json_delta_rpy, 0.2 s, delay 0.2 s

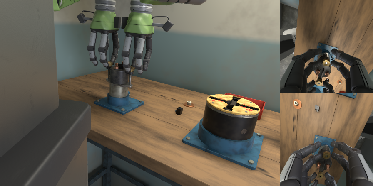R 434 -123 136, 0 1 -100, -97 25 0, 25, tips 18 -20 146, 18 20 147, -18 21 147, -18 -21 146. L 485 -13 135, 0 0 -100, 97 -24 0, 24, tips 18 20 146, 18 -20 146, -18 -21 146, -18 21 146. Camera -175 -173 274, 94 6 -34, 9 -99 7

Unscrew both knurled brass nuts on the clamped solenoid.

{"right": {"position": {"x": -4.8, "y": 5.7, "z": -0.5}, "rotation": {"roll": 0.2, "pitch": 0.3, "yaw": -22.7}}, "left": {"position": {"x": 5.0, "y": -5.1, "z": 0.0}, "rotation": {"roll": 0.0, "pitch": 0.1, "yaw": -22.6}, "grip": 0.20}}
